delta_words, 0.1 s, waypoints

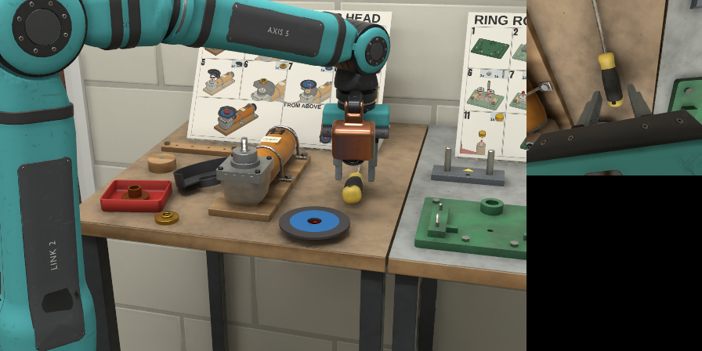R 147 485 1188, 0 100 0, 99 0 -17, 46. Camera 532, -1 38 93, 100 3 0

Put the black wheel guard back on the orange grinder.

R left 45 up 63 away 16 ccw 21 tipleft 2 close 6
